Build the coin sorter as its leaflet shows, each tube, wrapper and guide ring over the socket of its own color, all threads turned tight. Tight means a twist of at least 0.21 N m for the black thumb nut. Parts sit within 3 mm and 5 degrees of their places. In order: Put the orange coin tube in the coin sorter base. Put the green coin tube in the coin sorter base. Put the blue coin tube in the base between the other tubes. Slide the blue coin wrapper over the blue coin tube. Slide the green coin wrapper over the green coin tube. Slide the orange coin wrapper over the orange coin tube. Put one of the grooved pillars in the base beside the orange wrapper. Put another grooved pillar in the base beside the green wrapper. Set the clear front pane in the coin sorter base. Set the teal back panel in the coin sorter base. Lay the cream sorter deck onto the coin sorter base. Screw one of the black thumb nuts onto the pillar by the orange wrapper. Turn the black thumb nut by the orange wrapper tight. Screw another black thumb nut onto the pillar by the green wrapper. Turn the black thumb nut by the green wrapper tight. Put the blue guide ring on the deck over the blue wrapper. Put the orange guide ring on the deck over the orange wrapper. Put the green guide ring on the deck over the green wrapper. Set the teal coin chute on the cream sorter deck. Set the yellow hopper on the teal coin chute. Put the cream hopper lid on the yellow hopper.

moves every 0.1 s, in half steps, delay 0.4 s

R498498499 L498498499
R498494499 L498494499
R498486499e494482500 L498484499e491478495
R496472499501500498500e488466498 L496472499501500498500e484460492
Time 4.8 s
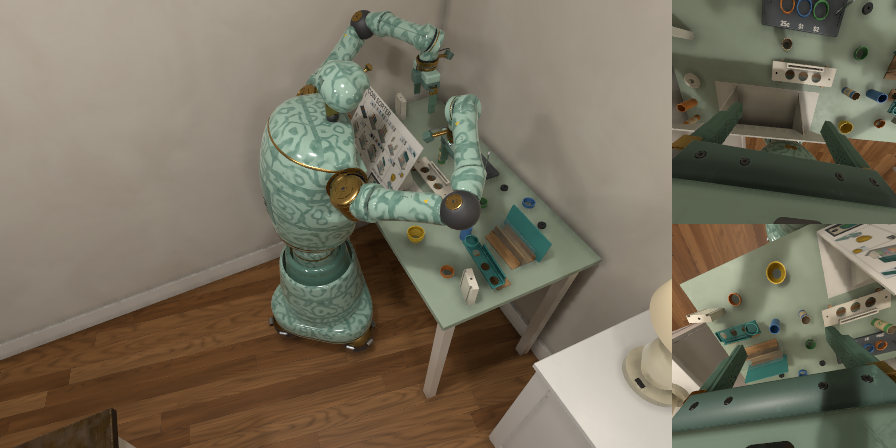C550 R569727485499600501474499596110e557691415 L557719563499600500526501403110e510674616

R494460498e484454498 L494460500e483452489
R496454499e485450501 L496454500e483450487
R499446502e483444505 L500446500e482444485
R498444499e482442504 L500446500e485444484
R498452499e485448501 L498452499e487452489
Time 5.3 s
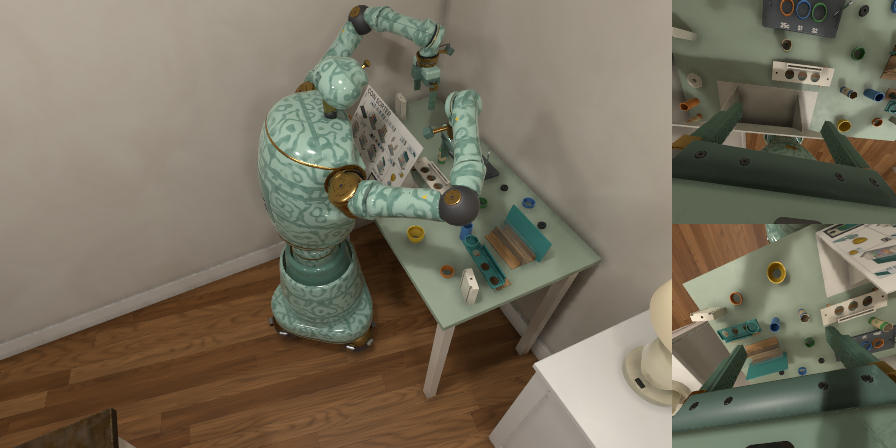C550 R568722485500600501474499596110e555687415 L556714562500600501526501403110e508669615

R498458499e487452501 L498458499e491456490
R500456500e487452501 L500456500e489454490
R500456500e487452501 L500454500e489456490
R500460500e489456502 L498460499e492460493
R500458500e489454502 L500460500e492460493
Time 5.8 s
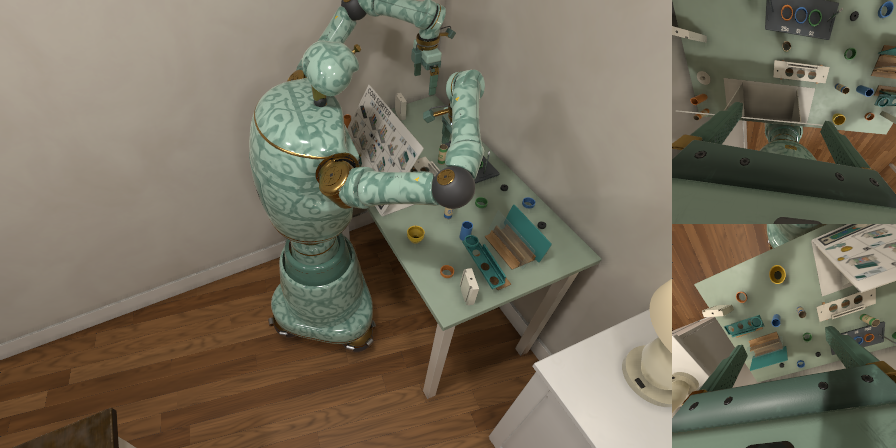C550 R568708485500600501474499596110e551672416 L556700562500600501526501403110e504655611

R500458500e489454502 L500458500e493458491
R498462499e489456502 L498462499e494460493
R498460499e490454503 L500460500e494460493
R500456500e490452503 L502456501e495458492
R502458501e490452503 L500458500e495458492
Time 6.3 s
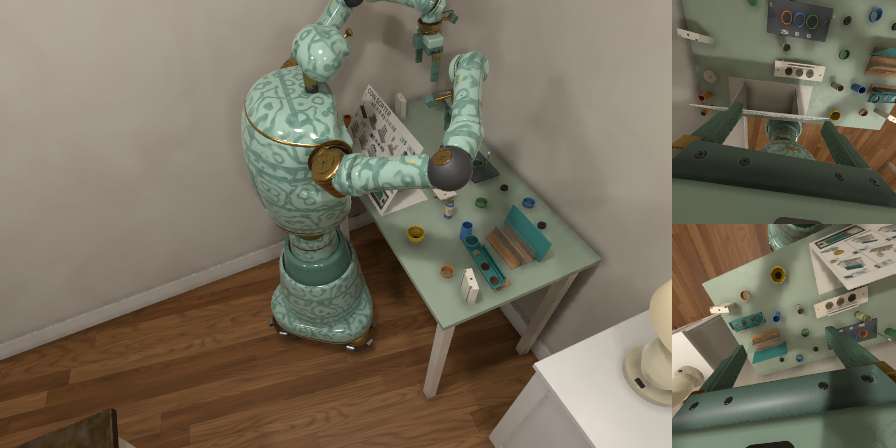C550 R568696485500600501473499596110e547659416 L556689562500600500526501403110e501643608

R502466501e492456504 L500466500e496462494
R500476500e495466502 L500478500e497470497
R500488500500500500500e497482501 L502490501e501484498
R501498498e498494499
hold
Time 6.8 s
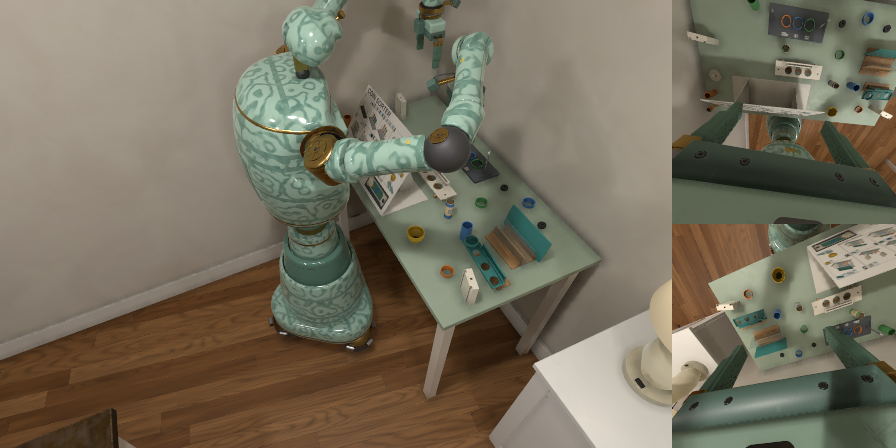C550 R568685485500600501474499596110e544646417 L557678562500600500526501403110e500631606

R500496500500500500500 L498496499500500500500
hold
L497498501
R491516495 L499514502
R481544487 L500540500
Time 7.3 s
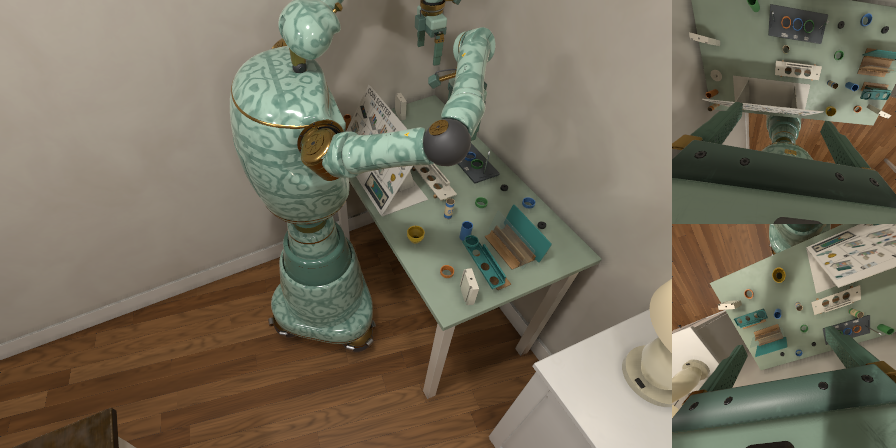C550 R569684485500600501474499596110e543641417 L557676563499600500526501403110e500628605

R473570480 L499566497
R465586472 L498586499
R460594470501500503500 L498594499
R458596470500502504500 L498596499
R454596468498502506500 L500596500
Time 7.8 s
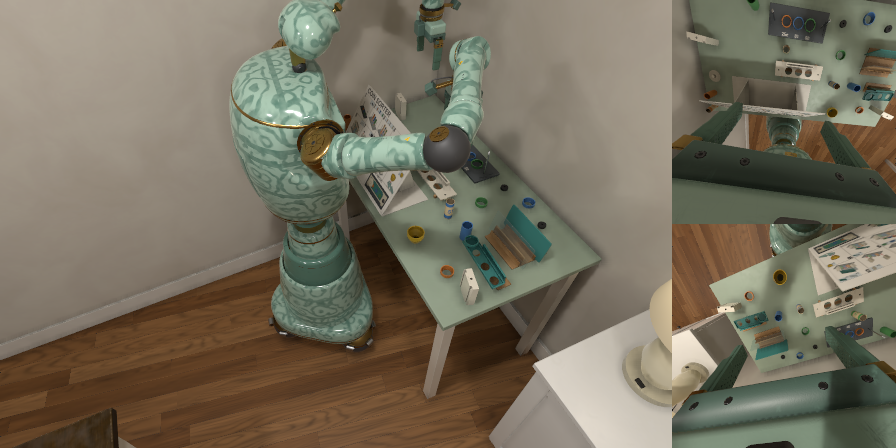C550 R566690483500600500474500596110e543644415 L557682563499600501526501403110e500629606

R455594466497504508500 L499596502
R452592468497504508500 L497586501
R452592468497504508500 L498568499
R452592468497504508500 L498542499
R450590467495504507500 L498516499
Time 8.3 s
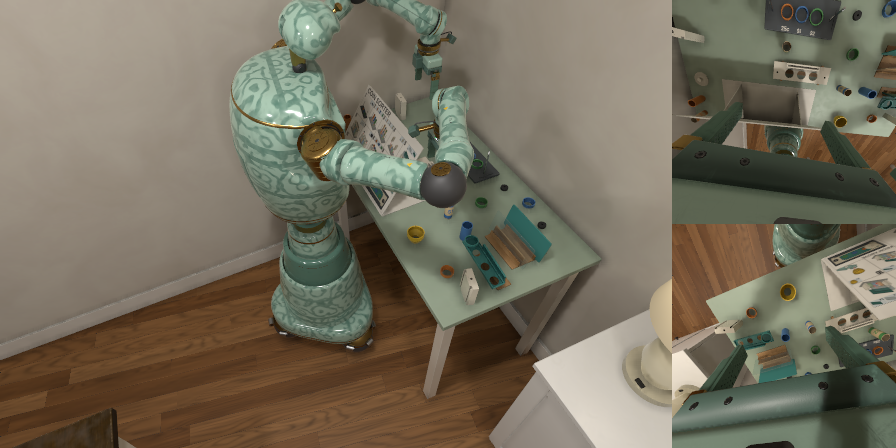C550 R556717474497600500475500597110e542658404 L557708563499600501526501403110e505642611

R450590467495504507500
R450590467497504508500
R448590468497504508500
R448590468497506508500
R448588468495506507500
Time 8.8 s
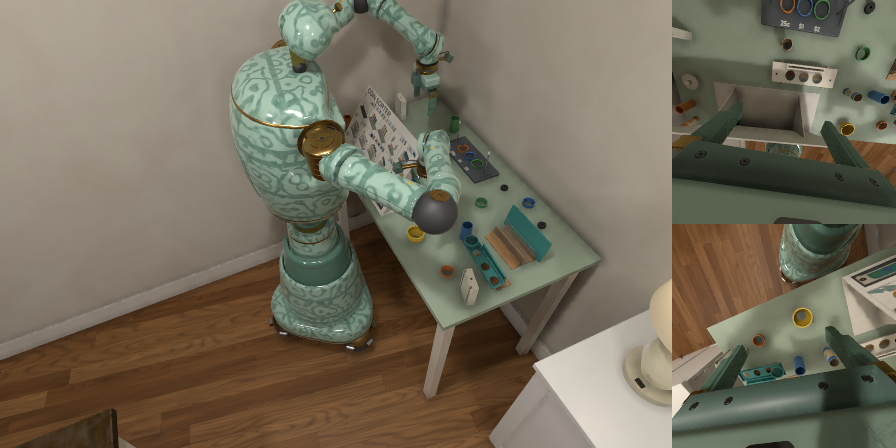C550 R543743465490599496479502598110e538671397 L557722563499600501526501403110e508650613

R448588468495504507500
R447588470498504506500
R447588470496504505500
R447588470495504507500
R447590470495504507500
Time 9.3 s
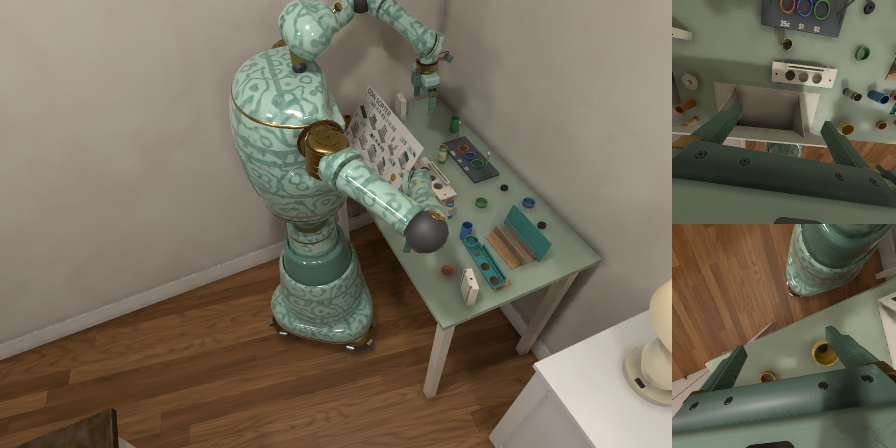C550 R529769456483598493484504599110e534683394 L557721563499600501526501403110e508650613

R446588472496504505500
R446588472498504506500
R446588474497504508500e494550521
R446590474495504507500
R447590476496504505500
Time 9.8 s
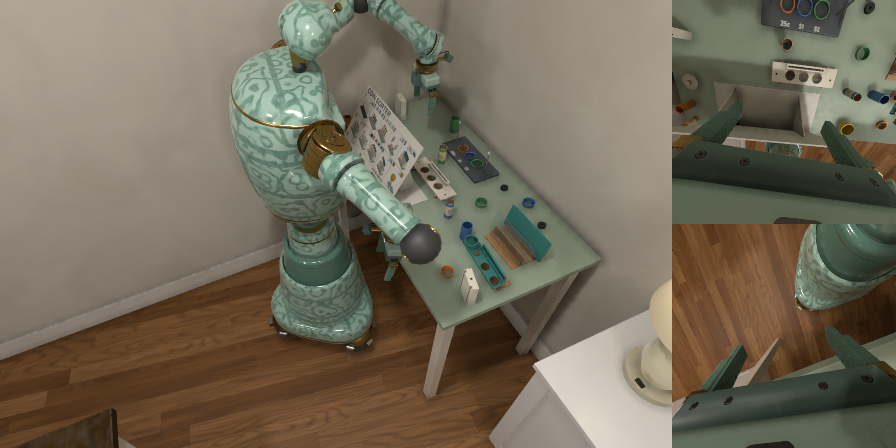C550 R514794448476597490487507599110e532695396 L557721563499600501526501403110e508650613

R446588478496504505500
R446588478495504507500
R447590481495504507500
R449592483496504505500
R450592486496504505500
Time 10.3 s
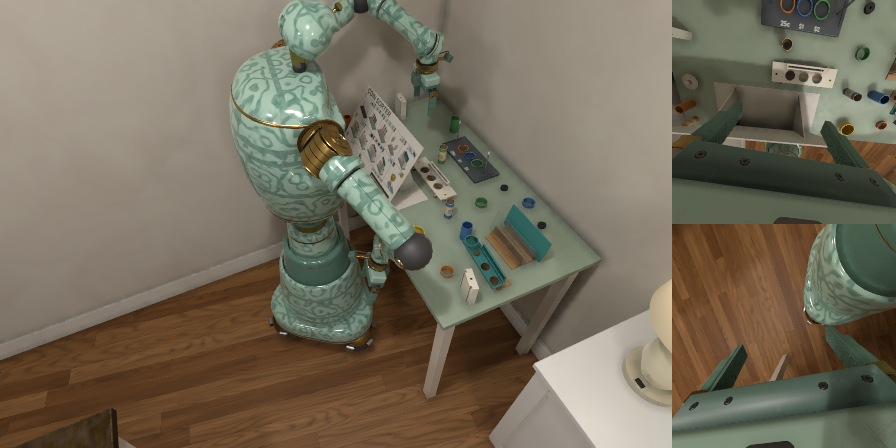C550 R499820441470594487491510599110e529710402 L557721563499600501526501403110e508650613

R451592488497502503500
R454594492497502501500
R462586494
R473570499
R485544499
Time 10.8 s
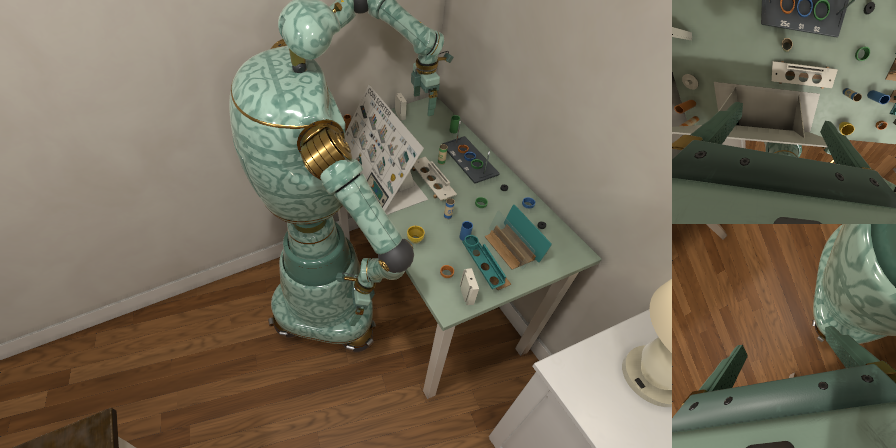C550 R484846437463592485494514599110e520729413 L557721563499600501526501403110e508650613

R496518499
hold
hold
hold
B499497499
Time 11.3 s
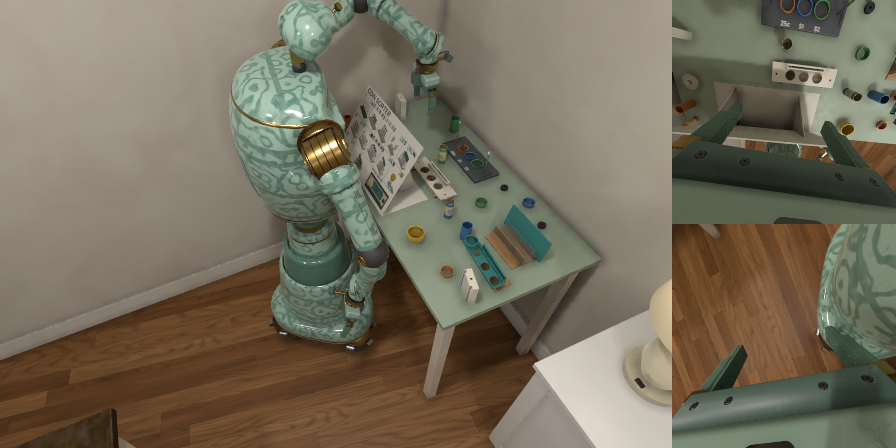C550 R475864436461591484495515599110e506743427 L557721563499600501526501403110e508650613

B497490496
B495480493
B492471490
B490465488
B489461486
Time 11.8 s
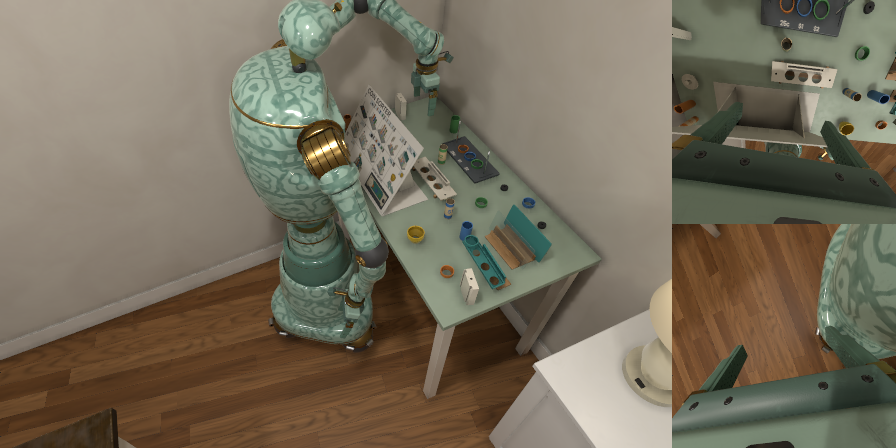C550 R475864435462591484495515599110e505744427 L557721562499600500526501403110e508650612

B488459485
B489461486
B490465488
B492472490
B494480493
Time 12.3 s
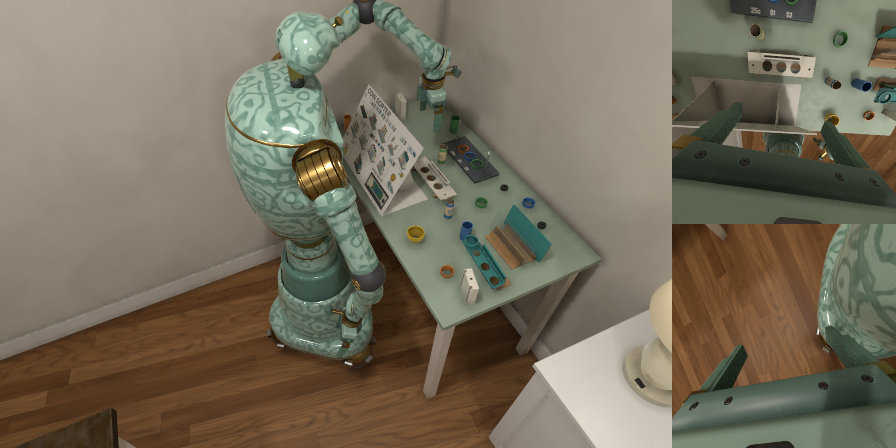C550 R472864415461591486500515599110e502744408 L559721538499600501521501402110e512650593

B497490496
hold
hold
hold
hold
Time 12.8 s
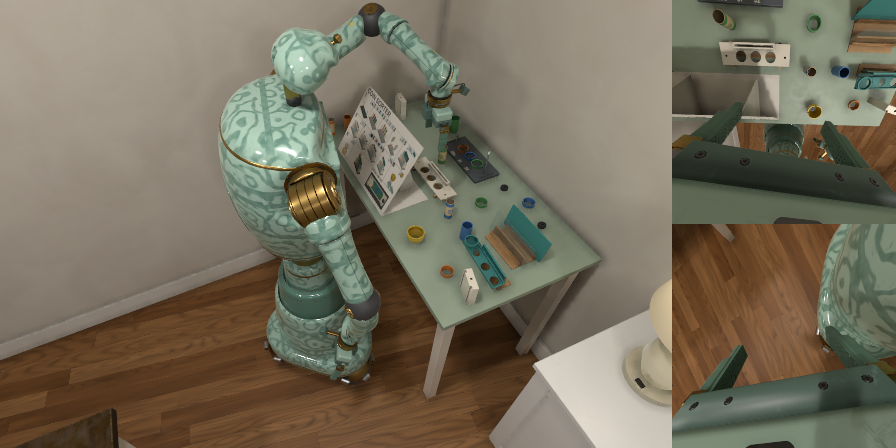C550 R468864398461591488503515599110e497744388 L559721517499600501518501402110e516650572

hold
Le502518507
Le506550516
Le508572517
L498500499e507574512
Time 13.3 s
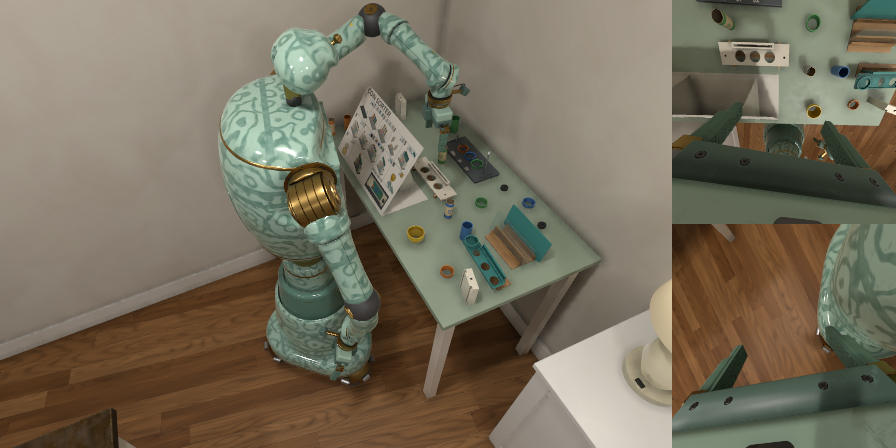C550 R468864398461591488503515599110e497744387 L560721517500600501518501402110e516650572

Le507574506
Le506574500
L498502499499500502500e506572493
Le506568487
Le502566486
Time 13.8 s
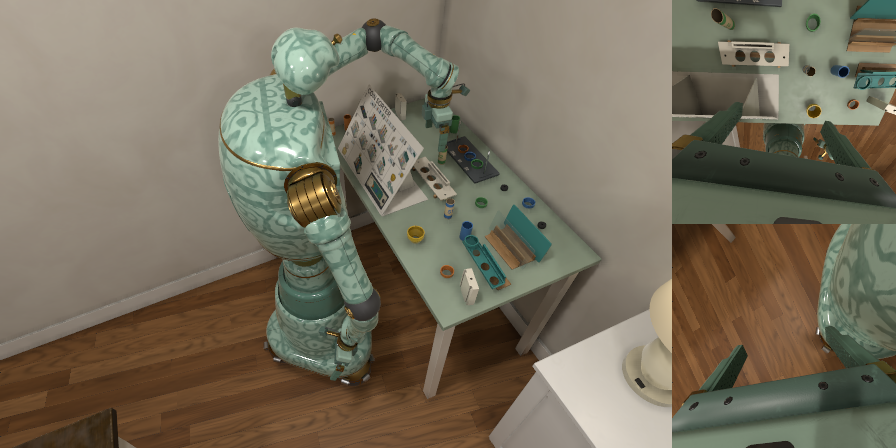C550 R468864398461591488503515599110e497744387 L560721518500600501517501402110e517663575

L498500499e500564484
Le501554482
hold
hold
hold
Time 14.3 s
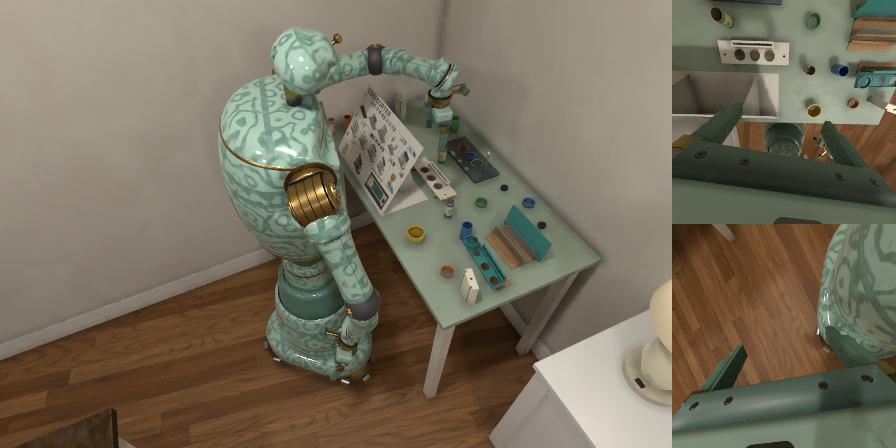C550 R468864398461591488503515599110e497744387 L560721518499600500517500402110e518683573

L486496527
L472492557500498500500e465476559
L459492580500494500500e447470579
L450492592502488501500
L445496595502482501500
